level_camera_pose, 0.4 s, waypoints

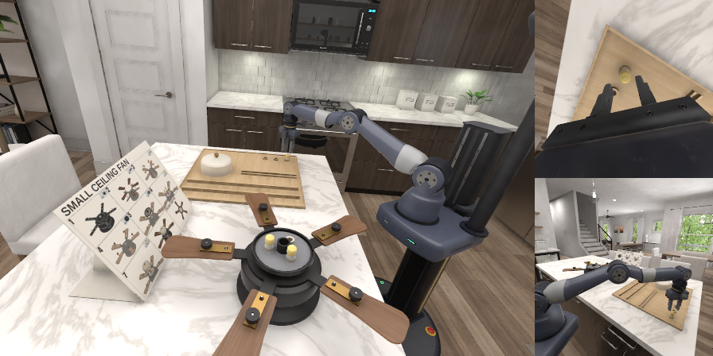R 148 540 1343, 0 100 -1, 69 -1 -72, 42. Base. Camera 614, 3 47 88, 100 -7 0
R537635586500600499569499428042 B500500500

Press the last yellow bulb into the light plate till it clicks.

R538637586500600499570499428042
